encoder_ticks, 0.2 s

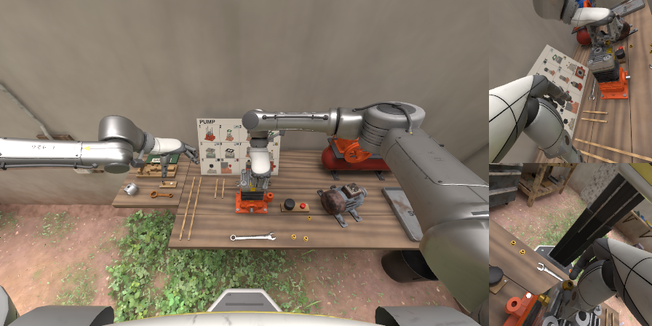R joints 76 33 -80 91 115 -91 -111, 529 -64 218, 1 1 -100, -100 -3 -1, 11, tips 17 32 123, 18 70 124, 7 47 80, -11 44 71. L joints 69 80 -90 129 60 -30 26, 548 236 280, 0 0 -100, -62 79 0, 104, tips 9 10 133, 25 -111 135, 7 -113 136, -11 -113 132. Torso joints 846. Base. Head 0 49. Camera 135 2 781, 66 0 -75, 0 -100 0
2910,2420,1135,3087,3360,1011,782,11,17,32,123,18,70,124,7,47,80,-11,44,71,2828,2960,1019,3518,2726,1704,2346,104,9,10,133,25,-111,135,7,-113,136,-11,-113,132,846,0,0,2048,2049,2602

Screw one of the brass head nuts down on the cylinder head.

2911,2419,1135,3086,3359,1007,778,8,17,35,123,18,68,124,6,47,80,-11,44,71,2828,2960,1019,3518,2726,1704,2346,103,9,10,133,25,-112,135,7,-113,136,-11,-113,132,846,0,0,2048,2049,2602
